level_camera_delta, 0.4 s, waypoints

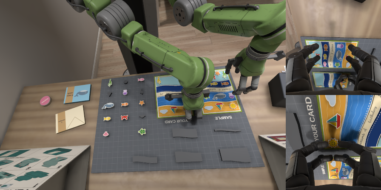R 107 594 240, 9 100 0, -3 0 100, 22, tips 19 -19 132, 18 19 131, -18 8 127, -18 -9 127. L 278 535 317, 0 100 0, 3 0 -100, 76, tips 18 46 147, 18 -46 147, -18 -46 147, -18 46 147. Base. Camera 1415, -13 88 47, 99 15 0

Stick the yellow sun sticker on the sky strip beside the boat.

R499515500500500500485t500507496i500489495m500500500r500500500 L500500500500500500501t500500500i500499500m500499500r500500500 B500500500
